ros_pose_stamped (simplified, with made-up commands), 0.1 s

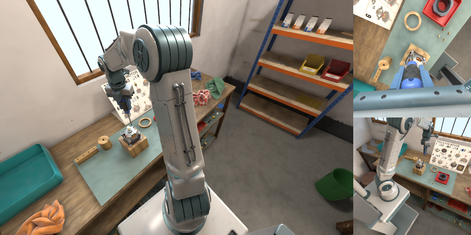R 551 -38 297, 0 0 -100, -73 -69 0, 31. Base. Camera -15 100 780, 53 -43 -73, -63 -77 0
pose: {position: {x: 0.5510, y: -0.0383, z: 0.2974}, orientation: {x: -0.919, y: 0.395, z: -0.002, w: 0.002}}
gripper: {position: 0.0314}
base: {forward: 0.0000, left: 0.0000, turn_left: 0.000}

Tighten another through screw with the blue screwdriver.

pose: {position: {x: 0.5511, y: -0.0382, z: 0.2923}, orientation: {x: -0.921, y: 0.389, z: -0.002, w: 0.001}}
gripper: {position: 0.0214}
base: {forward: 0.0001, left: 0.0000, turn_left: 0.000}
